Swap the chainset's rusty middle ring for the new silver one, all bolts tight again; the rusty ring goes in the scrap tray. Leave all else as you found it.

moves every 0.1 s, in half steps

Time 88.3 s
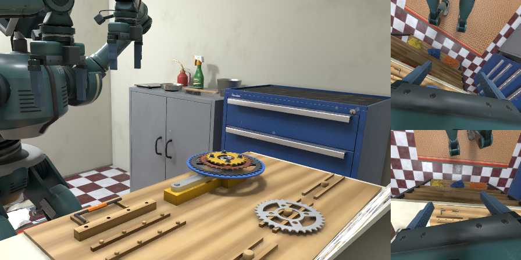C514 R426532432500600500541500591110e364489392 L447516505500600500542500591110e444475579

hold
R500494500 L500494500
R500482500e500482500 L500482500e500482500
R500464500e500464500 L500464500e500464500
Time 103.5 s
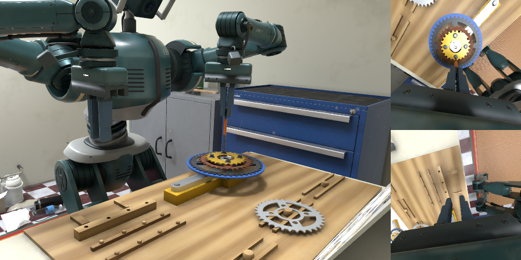C514 R458543397500600500426500567018e383494397 L521540454500600500402500521004e559491519

hold
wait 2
L500502500
L500504500
L500506502
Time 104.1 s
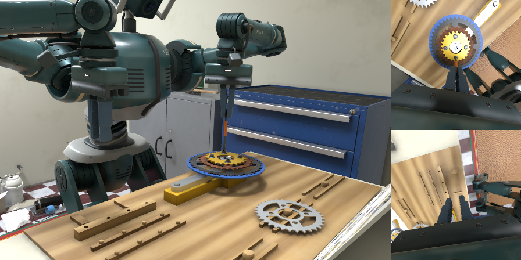C514 R458543397500600500426500567018e383494397 L521541454500600500402500521004e559491519

L500506502
L500504502
L500500500
hold
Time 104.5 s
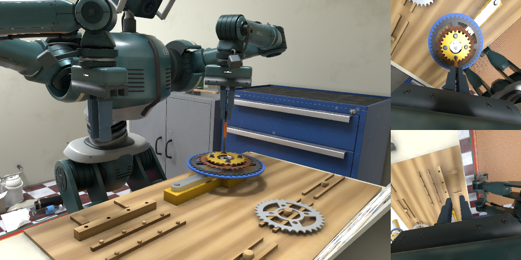C514 R458543397500600500426500567018e383494397 L521542454500600500402500521004e559491519

hold
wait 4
L498502500
L498504500
L500500500
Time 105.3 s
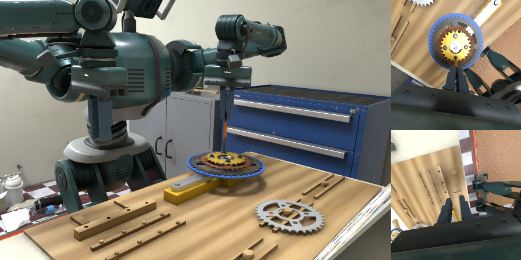C514 R458543397500600500426500567018e383494397 L521542454500600500402500521004e559491519

hold
hold
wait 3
L500490500
L500484500
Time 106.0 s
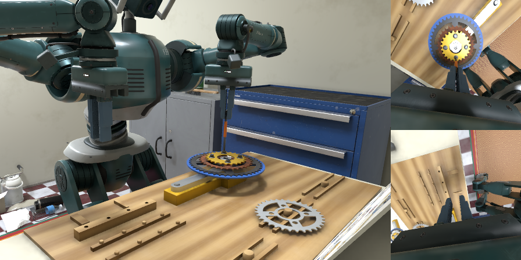C514 R458543397500600500426500567018e383494397 L521541454500600500402500521004e559491519

L500486508
L502496514
hold
L502500504
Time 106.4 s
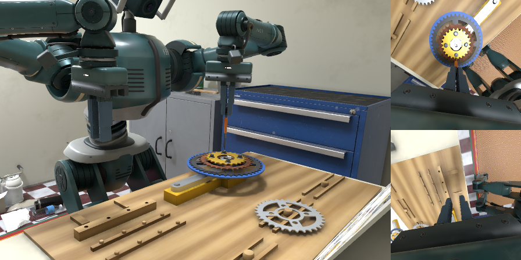C514 R458543397500600500426500567018e383494397 L521539456500600500402500521004e560490521

hold
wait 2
L498504492
L496506484500502500500
L496506486
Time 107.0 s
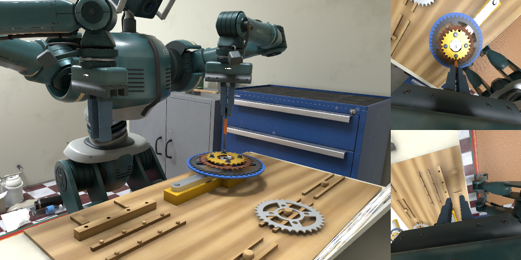C514 R458543397500600500426500567018e383494397 L521540455500600500402500521004e559491519

hold
hold
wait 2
L500502502
L500504502
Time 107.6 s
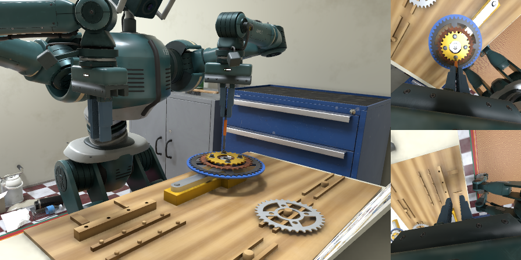C514 R458543397500600500426500567018e383494397 L520540454500600500402500521004e559491519

L500504502
L500504502
L500504502
L500506502
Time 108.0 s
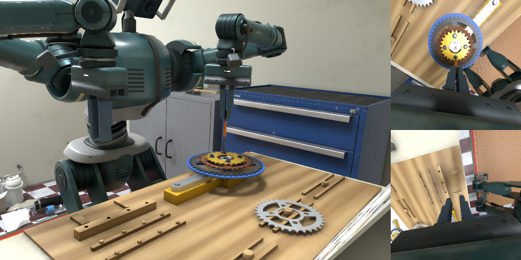C514 R458543397500600500426500567018e383494397 L520541454500600500402500521004e559492519

L500506502
L500500500
hold
hold
